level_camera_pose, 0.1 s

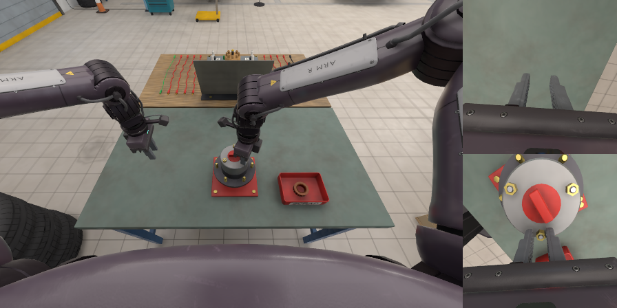R 50 504 328, 0 100 -1, 40 0 92, 19. L -286 494 350, 0 100 0, 9 0 -100, 30. Base. Head 0 55. Camera 686, 0 82 57, 100 0 0
R513626332500600499540500592019 L428623337500600500509500400030 B500500500 E500500

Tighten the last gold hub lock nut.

R513626332501600500523500597000 L428623338 E501500
